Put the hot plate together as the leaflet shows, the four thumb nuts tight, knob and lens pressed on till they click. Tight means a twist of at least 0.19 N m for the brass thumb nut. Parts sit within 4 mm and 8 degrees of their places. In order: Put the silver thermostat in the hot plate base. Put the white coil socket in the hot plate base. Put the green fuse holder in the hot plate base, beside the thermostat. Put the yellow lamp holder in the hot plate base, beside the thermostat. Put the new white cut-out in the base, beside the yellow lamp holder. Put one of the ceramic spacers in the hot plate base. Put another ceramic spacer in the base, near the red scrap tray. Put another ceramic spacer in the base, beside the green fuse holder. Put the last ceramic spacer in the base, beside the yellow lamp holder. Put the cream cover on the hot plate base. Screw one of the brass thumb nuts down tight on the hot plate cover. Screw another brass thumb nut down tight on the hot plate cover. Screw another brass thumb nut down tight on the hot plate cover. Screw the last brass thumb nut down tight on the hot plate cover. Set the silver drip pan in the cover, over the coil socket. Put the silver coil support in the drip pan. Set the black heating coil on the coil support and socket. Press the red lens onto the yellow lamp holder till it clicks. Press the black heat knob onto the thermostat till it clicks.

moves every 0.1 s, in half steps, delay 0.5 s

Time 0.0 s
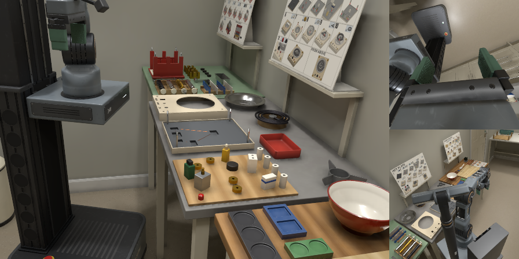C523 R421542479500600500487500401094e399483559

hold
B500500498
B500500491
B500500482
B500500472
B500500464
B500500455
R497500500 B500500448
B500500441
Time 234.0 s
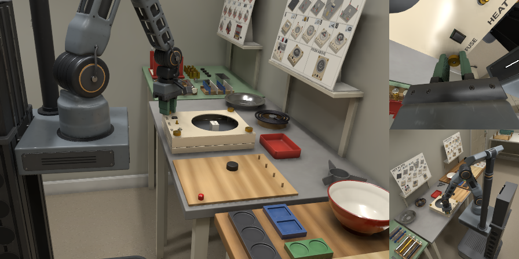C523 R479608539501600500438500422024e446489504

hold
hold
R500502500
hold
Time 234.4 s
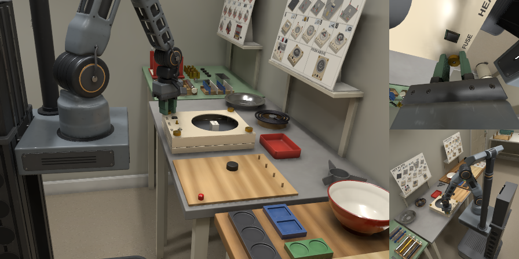C523 R479608539501600500427500432024e446489504

hold
R500502500500534500500
R500502500500560500500
R500502500500548500500
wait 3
R500502500500534500500
R500502500500562500500
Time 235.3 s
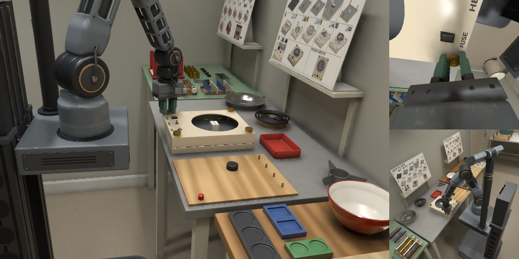C523 R479608539501600500414500449023e446489505

R500502500500550500500
hold
R500500500500506500500
R500500500500502500500
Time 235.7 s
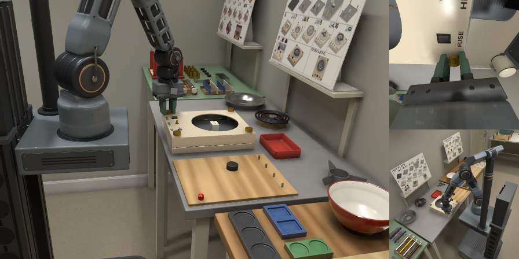C523 R479608539501600499410500456022e446489505

hold
R500500500500500500514
R500500500500500500508
hold
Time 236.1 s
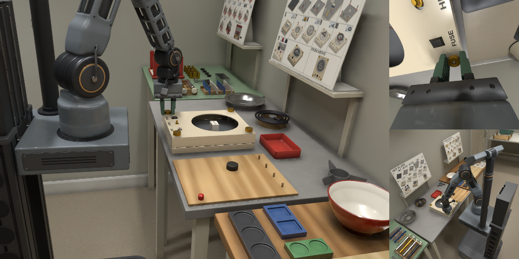C523 R479608539500600499401500484024e446489505

hold
hold
hold
hold
hold
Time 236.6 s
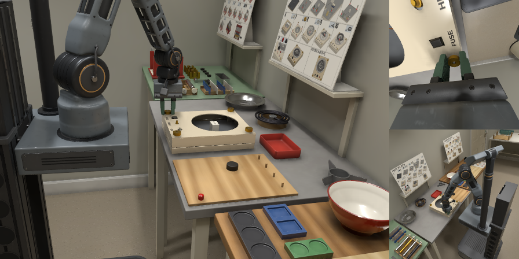C523 R479608539500600499401500485027e446489505

hold
R500486500
R500472500
R500468500
R500474500
hold
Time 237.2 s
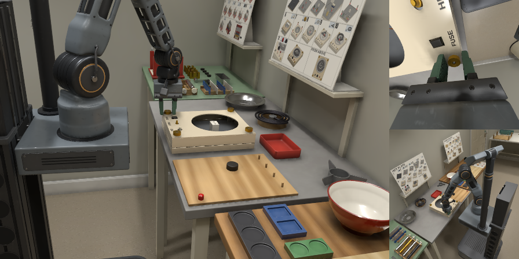C523 R479608539500600499401500485032e446489505

R500496500
hold
hold
B505500500
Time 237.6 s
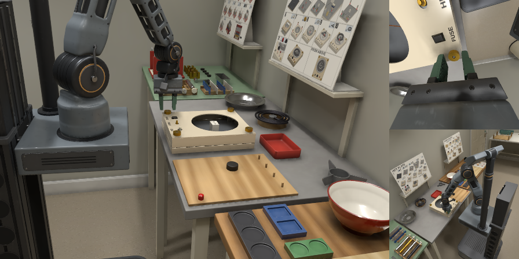C523 R479603539501600499401500485032e444487502

B517500500
B531500500
B539500500
B535500500
B522500500
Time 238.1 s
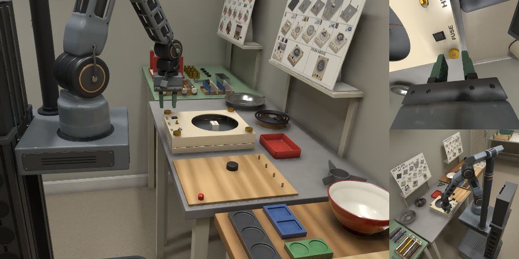C523 R479602539500600499401500485032e443487501

hold
hold
hold
hold
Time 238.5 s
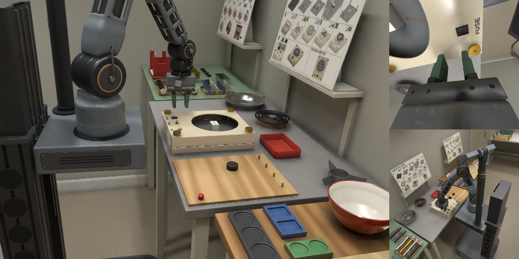C523 R492602542500600499401500485032e453487503

hold
hold
R513494515500498500503
R529490534500492500500
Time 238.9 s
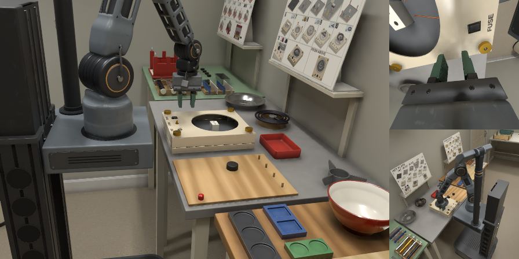C523 R495602542500600499401500485032e459487504

R547492557500482500500
R561498577500474500500
R572502589500470500500
R573502590500468500500
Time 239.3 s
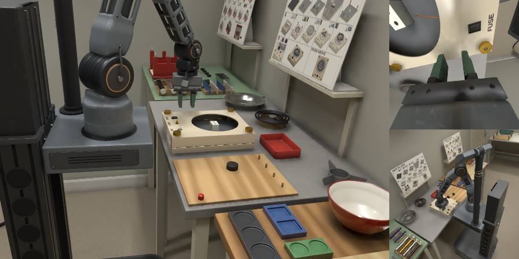C523 R495602543500600499401500485032e459487504

R575502589500466500500
R575502589503466500500
R573502590503468500500
R572500589502468499500
